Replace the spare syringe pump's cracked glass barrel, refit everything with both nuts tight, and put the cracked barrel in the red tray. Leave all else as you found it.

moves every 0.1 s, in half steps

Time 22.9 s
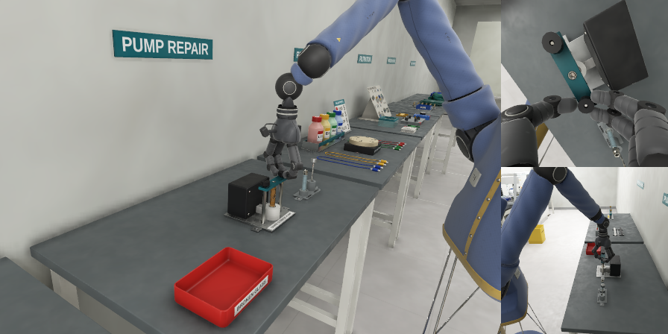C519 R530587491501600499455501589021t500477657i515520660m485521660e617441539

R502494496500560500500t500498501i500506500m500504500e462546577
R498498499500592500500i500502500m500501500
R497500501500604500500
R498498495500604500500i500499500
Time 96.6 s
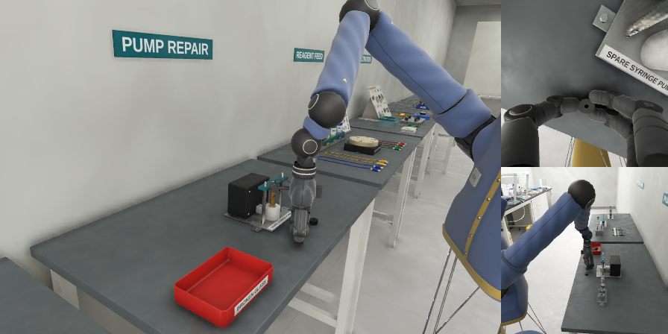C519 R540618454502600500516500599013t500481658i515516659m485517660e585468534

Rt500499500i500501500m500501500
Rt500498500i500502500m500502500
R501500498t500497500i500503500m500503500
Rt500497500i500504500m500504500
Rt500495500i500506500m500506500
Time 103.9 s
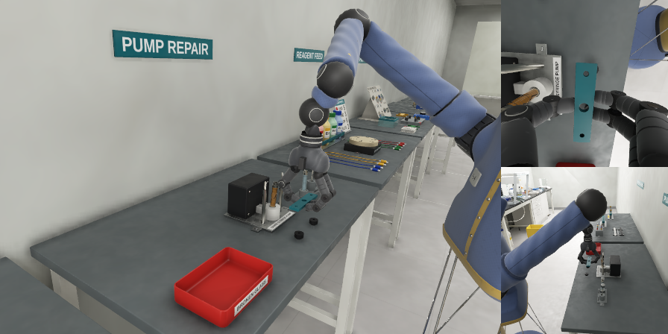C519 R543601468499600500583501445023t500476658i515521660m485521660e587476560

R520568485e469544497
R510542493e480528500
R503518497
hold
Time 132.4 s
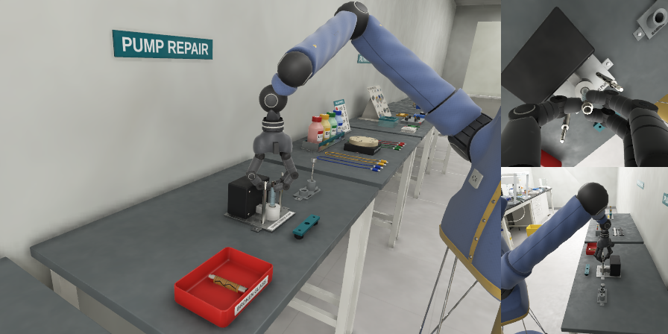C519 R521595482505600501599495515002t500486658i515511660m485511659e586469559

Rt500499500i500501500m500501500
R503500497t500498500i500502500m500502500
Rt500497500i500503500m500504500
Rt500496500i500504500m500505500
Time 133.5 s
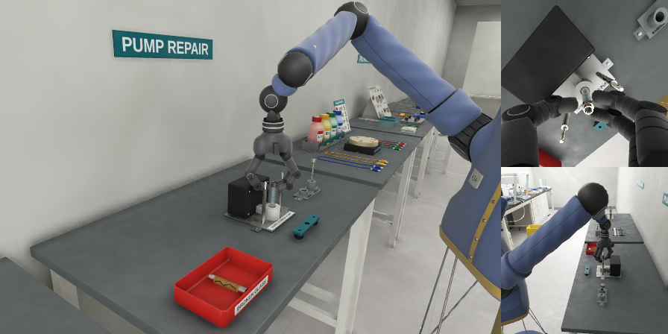C519 R522595482505600501599495515019t500479658i515520660m485520660e586469559

hold
hold
R501484498
R503468499
R506454496502502501500
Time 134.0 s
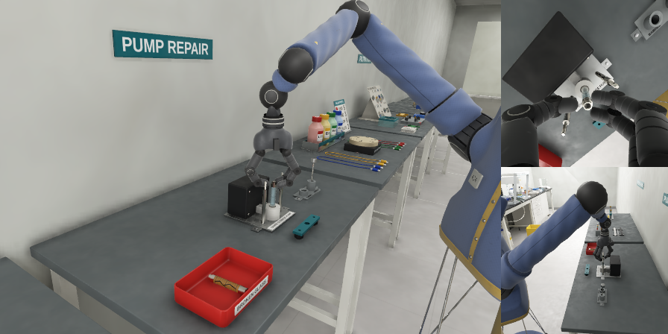C519 R522591482505600501599495515019t500479658i515520660m485520660e587468559

R510448493502506501500t500495500i500505500m500504500e520476494
R528458482501520503500t500490500i500510500m500509500e517484501
R549476470501538503500e506502516
R569506459500554504500e485528528
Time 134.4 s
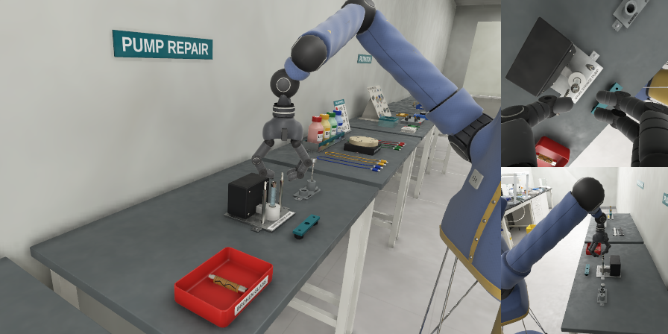C519 R529584477503600501600497495036t500470658i515528660m485528660e591464560

R579530453500562504500e468550531
R580554451500562504500e459560523
R574568455499558502500e457556507
R558580465499544502500e458554500
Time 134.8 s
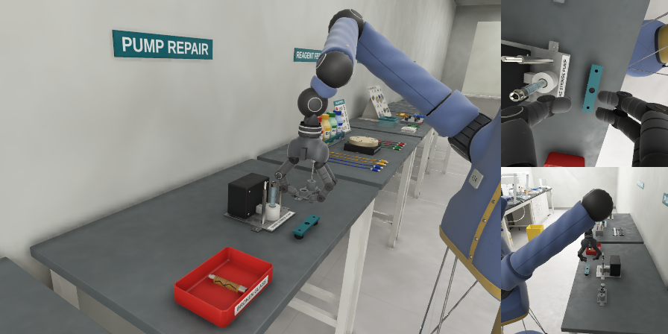C519 R544597468500600501589500454038t500469658i515530660m485529660e584474564

R537582477499528502500e460554497
R518568489498514499500e468546498
R506546496e479532502
R500520500
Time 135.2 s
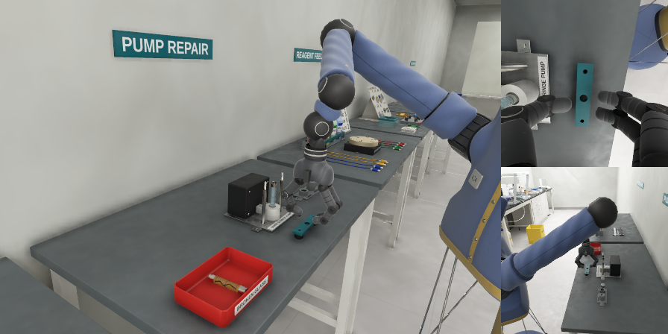C519 R547610466500600500584500446038t500469658i515530660m485529660e578482563

R503506499
hold
hold
R500506496501500503500
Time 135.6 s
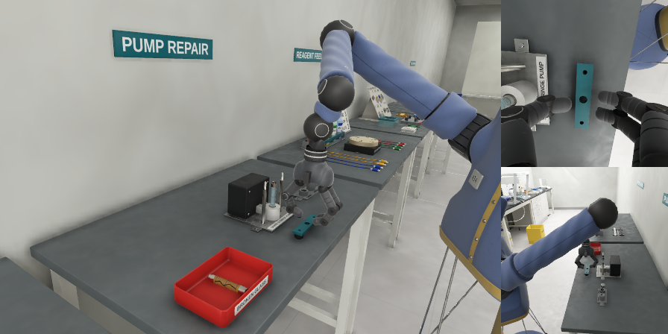C519 R547610466500600500584500446038t500469658i515530660m485529660e577483563

R498514495503498503500
R498520495
R499524497
R501524498
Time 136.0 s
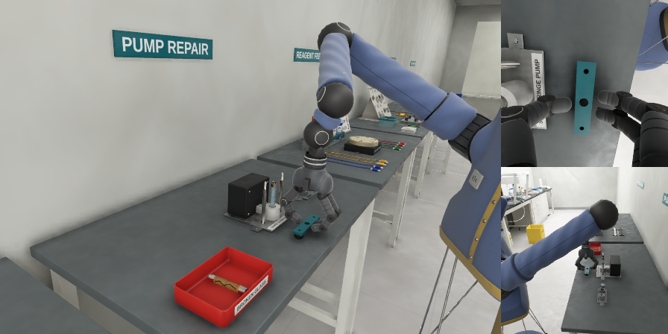C519 R547615466499600501585502447038t500469658i515530660m485529660e575485561

R503518499
R503510499
hold
hold
Rt500506500i500496500m500496500
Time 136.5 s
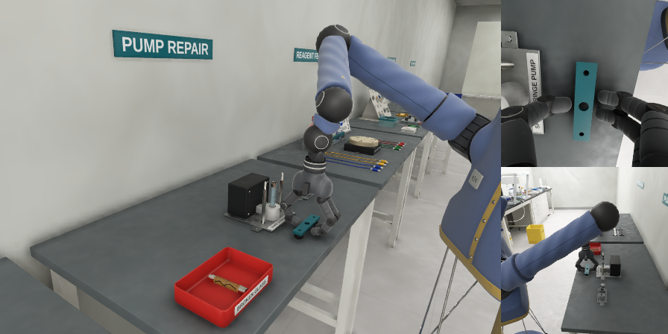C519 R547617466499600501585502447038t500469658i515530660m485529660e574487561

Rt500507500i500495500m500495500
Rm500495500
Ri500495500m500495500
Ri500495500m500495500
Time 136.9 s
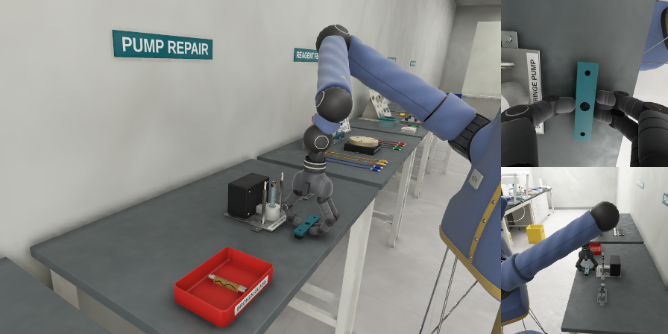C519 R547617466499600501585502447027t500475658i515525660m485524660e574487561

Rt500497500i500495500m500495500
Rt500499499i500499499m500499499
Rt500505497i500497498m500496497
Rt500511495i500494497m500494496
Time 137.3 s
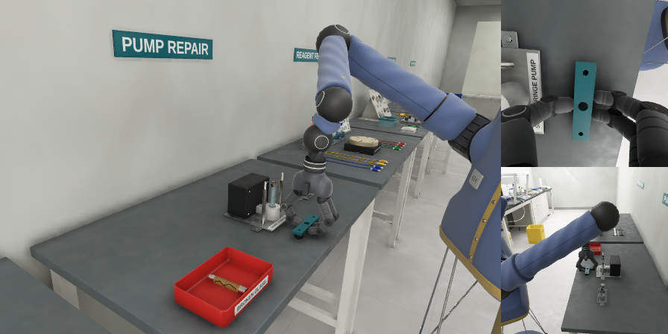C519 R547617466499600501585502447026t500473658i515522660m485521660e574487561

Rt500512495i500493497m500492497
Rt500511496i500491497m500491497
hold
Rt500510496i500490496m500490496
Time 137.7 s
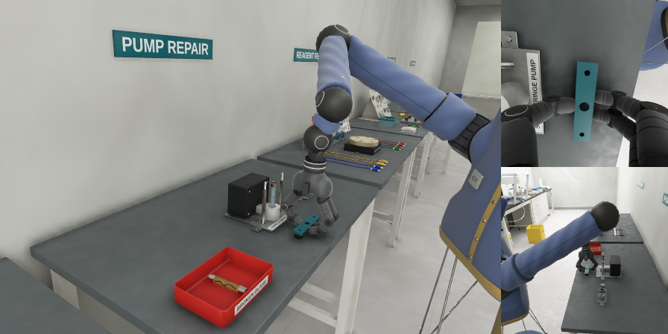C519 R547617466499600501585502447023t500476657i515522660m485521660e574487561

hold
hold
R501486498
R501472498
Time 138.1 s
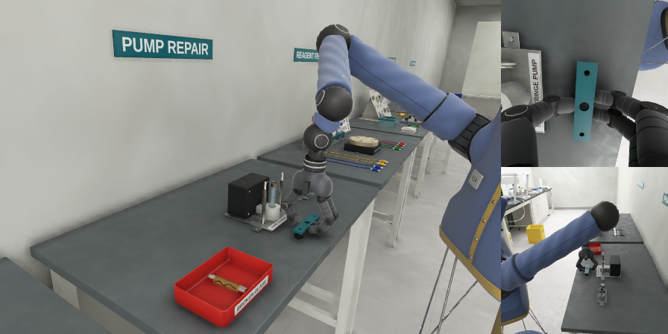C519 R547616466499600501585502447023t500476657i515521660m485521660e574487561

R501448498e521470507
R497426501e529460509
R482410510e536456517
R468410521500502500500e536462521
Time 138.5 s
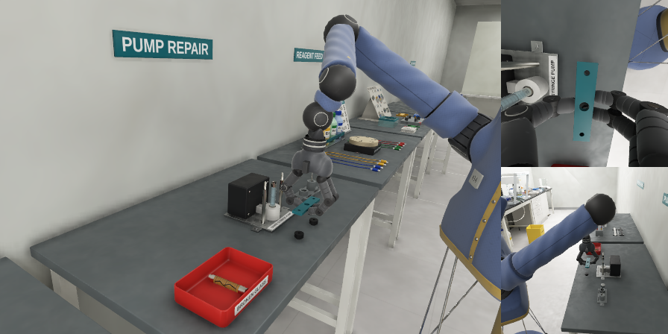C519 R544600467498600501585502447023t500476657i515521660m485521660e580479563

R453414531e535468520
R442424535e528474515
R433434540501500498500e521480512
R431444541e516484509
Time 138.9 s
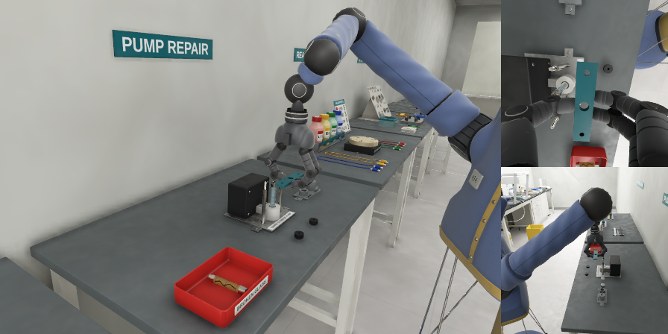C519 R531585476500600500584500446023t500476657i515521660m485521660e587473566

R439464536500502500500e506494505
R454484527500502500500e501502503
R473502516
R489512506
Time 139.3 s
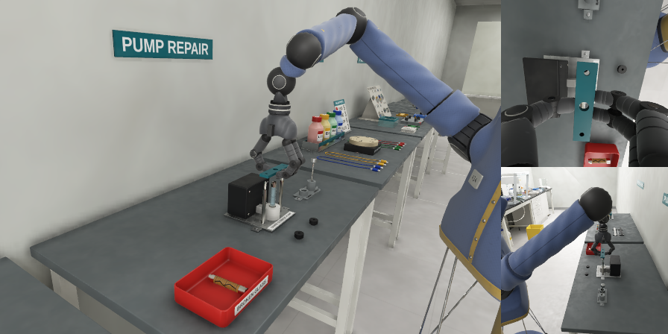C519 R523584481500600500584499446022t500476657i515521660m485521660e588472567

hold
hold
hold
hold
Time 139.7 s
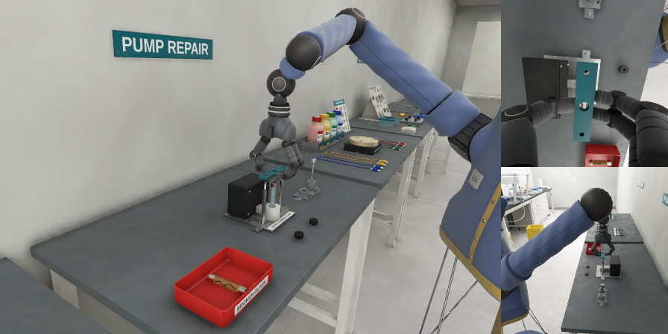C519 R523584481500600500584500446022t500476657i515521660m485521660e587473567

R501506498500498500500
R503512499499498497500
R503516499
R501516498
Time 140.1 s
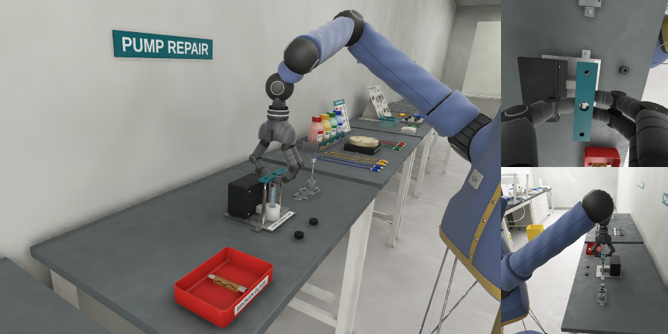C519 R523587482501600499584499446022t500476657i515521660m485521660e586474568

R501518498
R503520497
R503520497
R503518499t500508497i500492497m500492497
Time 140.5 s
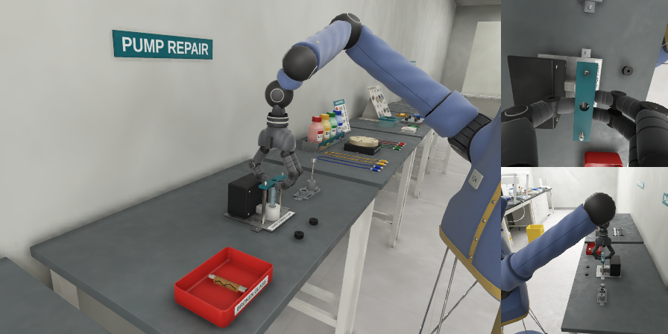C519 R523592481501600499584499446023t500476657i515521660m485521660e584477568

Rt500503499i500497499m500497499
Rt500499500i500501500m500501500
Rt500498500i500502500m500502500
Rt500497500i500503500m500503500
Rt500496500i500504500m500504500
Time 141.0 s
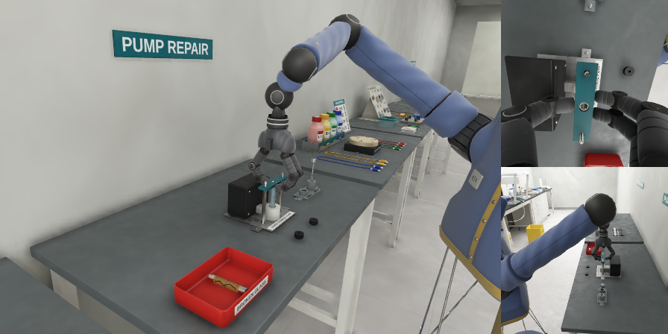C519 R523593482501600499584499446026t500474658i515523660m485523660e584478568

Rt500494501i500506500m500507500
Rt500496501
Rm500504500
Rm500501500
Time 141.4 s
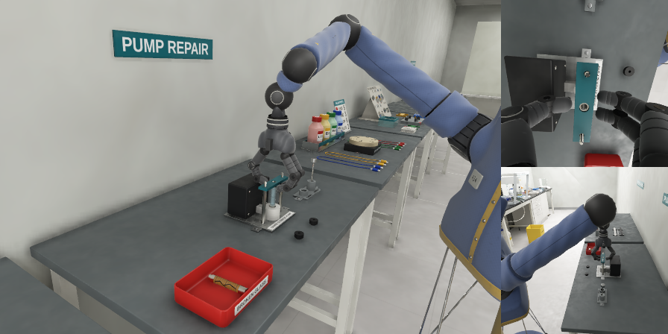C519 R523593482501600499584499446038t500469658i515529660m485530660e584478568

hold
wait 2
R501486498
R502474496
R503462497500498500500e511482496
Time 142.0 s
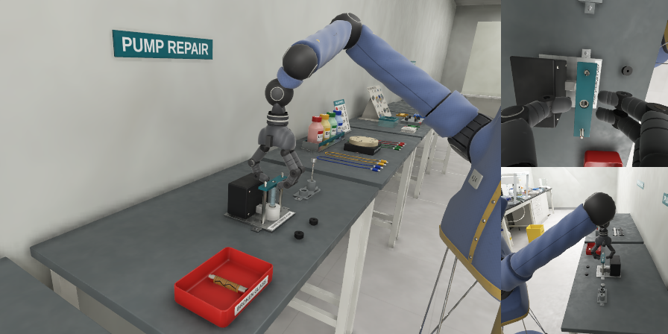C519 R523590481501600499584499446038t500469659i515529660m485530660e585477568

R511460496500492500500t500504500i500496500m500496500e515478496
R530466492500474500500t500504499i500498499m500497499e519476502
R553482489500456500500t500504500i500497500m500497500e521480507
R577498487500436500500t500503499i500498499m500498499e523480513
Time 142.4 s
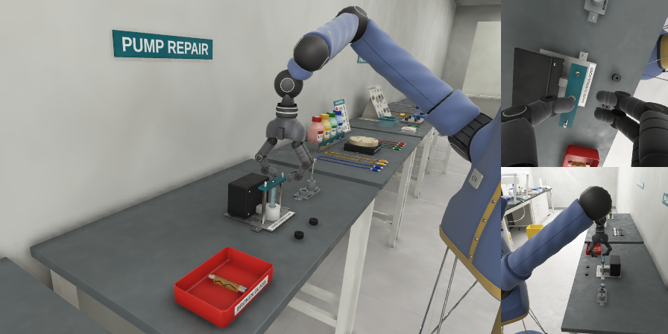C519 R530585480501600499594499467032t500473658i515527660m485527660e589471568

R592512483500420500500t500506497i500494498m500494498e522484515
R594530482500416500500t500499500i500499500m500499500e514494513
R587546483500424500500t500503499i500496499m500496499e504504511
R568562487500442500500t500497502i500502501m500502501e489516506
